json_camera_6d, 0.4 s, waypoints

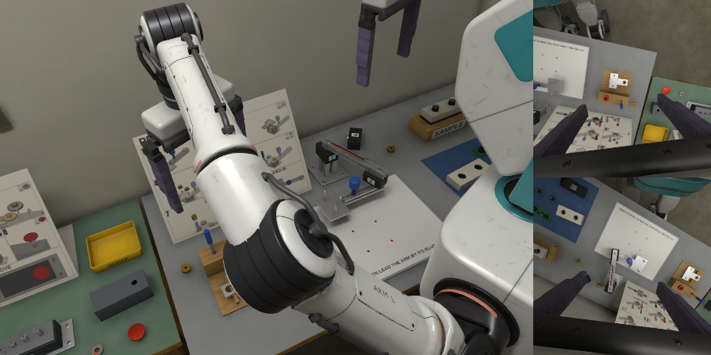R 236 -228 819, 8 69 71, -72 54 -44, 128. L -95 5 679, 8 69 72, -71 54 -45, 128. Base. Camera 888, -8 -69 -71
{"right": {"position": [0.236, -0.228, 0.819], "rotation": [0.694, 0.477, -0.540, -0.716, 0.539, -0.444], "gripper": 0.128}, "left": {"position": [-0.095, 0.005, 0.679], "rotation": [0.695, 0.476, -0.539, -0.714, 0.540, -0.445], "gripper": 0.128}, "base": [0.000, 0.000, 0.000]}

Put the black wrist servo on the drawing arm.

{"right": {"position": [0.237, -0.241, 0.834], "rotation": [0.505, 0.591, -0.629, -0.859, 0.411, -0.304], "gripper": 0.097}, "left": {"position": [-0.095, 0.005, 0.679], "rotation": [0.695, 0.476, -0.539, -0.714, 0.540, -0.445], "gripper": 0.128}, "base": [0.000, 0.000, 0.000]}
